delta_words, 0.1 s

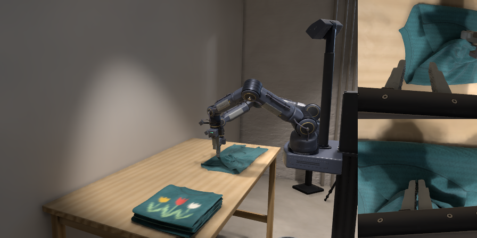R 259 551 1942, -3 100 -8, 36 9 93, 3. L 226 448 1786, 8 98 15, 47 -17 87, 39. Base. Camera 604, 0 16 99, 100 0 0

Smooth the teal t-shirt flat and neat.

R left 1 down 1 away 1 tipaway 0 close 3 L right 0 B500500500
